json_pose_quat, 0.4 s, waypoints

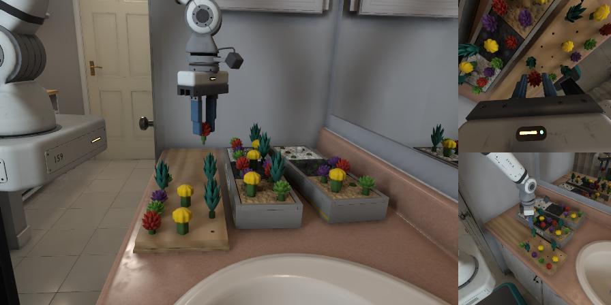R 461 43 157, 0 1 -100, -55 -84 0, 30. Base. Camera 577 -630 302, -8 96 -28, 100 9 2
{"arm": {"position": [0.461, 0.043, 0.157], "rotation": [0.002, -0.958, 0.286, 0.002], "gripper": 0.030}, "base": [0.000, 0.000, 0.000]}

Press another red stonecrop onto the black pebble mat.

{"arm": {"position": [0.625, 0.076, 0.148], "rotation": [-0.001, -0.864, 0.503, 0.000], "gripper": 0.001}}
